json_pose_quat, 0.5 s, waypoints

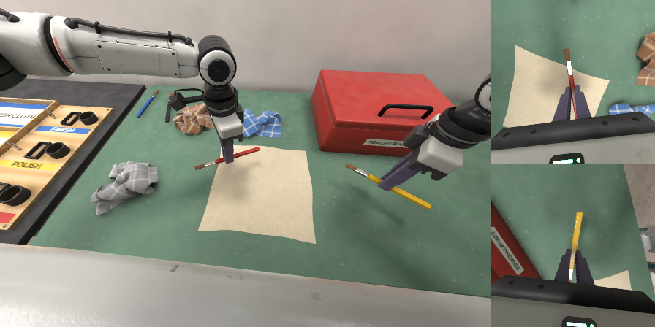R 392 -327 887, 0 0 -100, -84 54 0, 13. L 444 89 874, -1 0 -100, 89 46 0, 11. Base. Head 6 54. Camera 142 7 1269, 58 6 -81, 10 -99 0
{"right": {"position": [0.392, -0.327, 0.887], "rotation": [0.000, -0.478, 0.878, -0.002], "gripper": 0.013}, "left": {"position": [0.444, 0.089, 0.874], "rotation": [0.003, -0.517, -0.856, 0.000], "gripper": 0.011}, "base": [0.000, 0.000, 0.000], "head": [0.101, 0.949]}

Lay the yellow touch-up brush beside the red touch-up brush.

{"right": {"position": [0.390, -0.292, 0.893], "rotation": [0.001, -0.637, 0.771, 0.000], "gripper": 0.007}, "left": {"position": [0.475, 0.011, 0.865], "rotation": [0.001, -0.693, -0.721, -0.001], "gripper": 0.005}}
